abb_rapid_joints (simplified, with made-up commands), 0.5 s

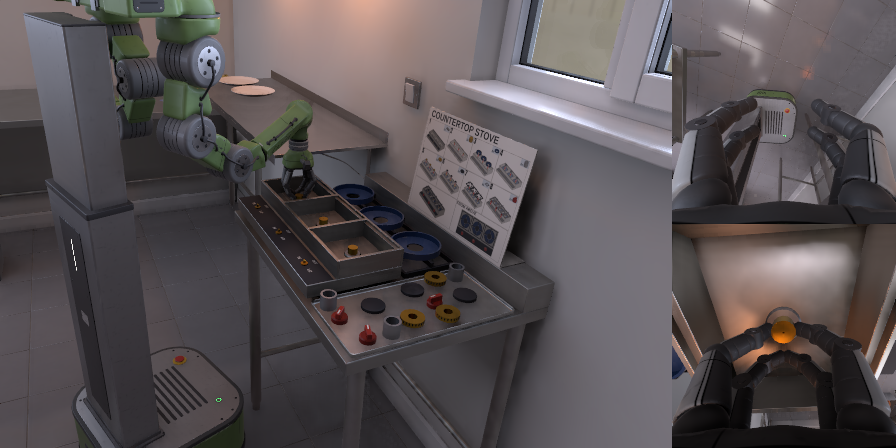R joints -13 -10 50 69 125 142 -23, 477 -103 66, -1 0 -100, -94 33 1, 19, tips 18 -18 145, 18 17 146, -18 5 145, -18 -5 145. L joints 88 -60 85 86 123 143 -141, 91 454 121, 0 0 -100, 100 6 0, 60, tips 18 38 147, 18 -38 146, -18 -38 146, -18 38 146. Torso joints 754. Base. Camera -552 -1326 728, 63 64 -43, 73 -69 5
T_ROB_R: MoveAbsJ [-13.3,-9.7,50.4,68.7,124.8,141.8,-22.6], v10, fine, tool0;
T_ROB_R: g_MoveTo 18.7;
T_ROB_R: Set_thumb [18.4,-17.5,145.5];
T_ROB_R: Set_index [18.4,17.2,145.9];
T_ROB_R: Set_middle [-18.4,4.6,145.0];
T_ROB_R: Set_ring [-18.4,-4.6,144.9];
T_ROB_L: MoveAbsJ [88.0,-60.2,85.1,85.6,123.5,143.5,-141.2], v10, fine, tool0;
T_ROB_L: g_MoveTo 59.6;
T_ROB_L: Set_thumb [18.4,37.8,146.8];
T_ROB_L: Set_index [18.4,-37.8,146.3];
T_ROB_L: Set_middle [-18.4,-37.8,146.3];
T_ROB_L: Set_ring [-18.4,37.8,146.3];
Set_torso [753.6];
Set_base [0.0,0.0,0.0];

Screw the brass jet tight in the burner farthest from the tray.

T_ROB_R: MoveAbsJ [-12.1,-5.7,44.2,72.3,123.0,144.3,5.7], v50, fine, tool0;
T_ROB_R: g_MoveTo 3.9;
T_ROB_R: Set_thumb [18.5,11.0,130.1];
T_ROB_R: Set_index [18.4,-24.1,119.5];
T_ROB_R: Set_middle [-18.4,-32.3,115.9];
T_ROB_R: Set_ring [-18.4,32.4,115.9];
T_ROB_L: MoveAbsJ [88.0,-60.2,85.1,85.7,123.5,143.5,-141.3], v10, fine, tool0;
T_ROB_L: g_MoveTo 60.0;
T_ROB_L: Set_thumb [18.4,37.6,147.0];
T_ROB_L: Set_index [18.4,-38.5,147.1];
T_ROB_L: Set_middle [-18.4,-38.5,147.1];
T_ROB_L: Set_ring [-18.4,38.5,147.1];
Set_base [-0.1,0.0,0.0];
